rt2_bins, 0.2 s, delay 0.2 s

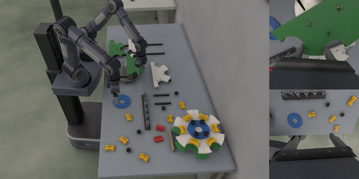R 363 -378 1094, 0 0 -100, 19 -98 0, 110. L 484 8 951, -1 0 -100, 38 92 0, 66. Base. Camera 550 -1182 2036, -6 67 -74, 100 8 -1

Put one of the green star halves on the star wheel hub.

0 128 128 128 128 128 128 0 128 128 107 128 128 128 128 128 128 128
